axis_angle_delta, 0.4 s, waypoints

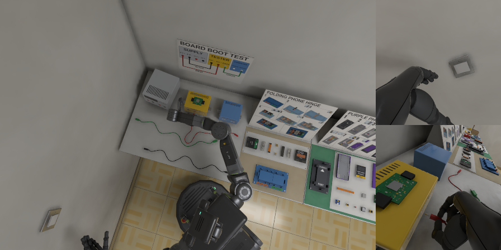R 565 -377 31, 16 -28 -95, -87 -50 0, 0, tips 18 39 106, 18 59 107, 6 46 63, -11 43 55, -23 42 51. L 399 401 385, 89 -45 11, -46 -85 25, 96, tips 15 12 123, 21 -106 124, 4 -106 125, -13 -107 122, -28 -104 102. Base. Camera 285 -49 1416, 18 -18 -97, -70 -72 0

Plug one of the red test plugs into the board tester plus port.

right position: 0.3 -0.3 -0.1; thumb: 0.1 0.9 -0.5; index: 0.2 -1.0 -0.6; middle: 0.0 0.0 0.0; ring: 0.1 0.0 0.0; little: 0.0 0.0 0.0
left position: 0.0 0.0 0.0
